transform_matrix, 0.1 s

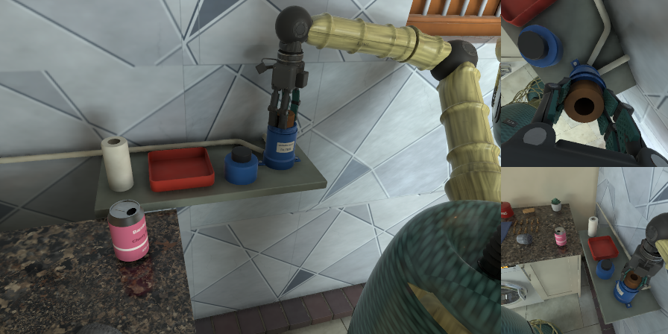R 600 -179 1073, -1 0 -100, 27 -96 0, 55. Base. Camera 72 490 1444, 58 -61 -54, -70 -72 6
matrix: 0.964 0.266 -0.005 0.600 0.266 -0.964 -0.004 -0.179 -0.006 0.002 -1.000 1.073; gripper: 0.055
base: 0.000 0.000 0.000

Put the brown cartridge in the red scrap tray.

matrix: 0.964 0.266 -0.005 0.600 0.266 -0.964 -0.005 -0.180 -0.007 0.003 -1.000 1.086; gripper: 0.045
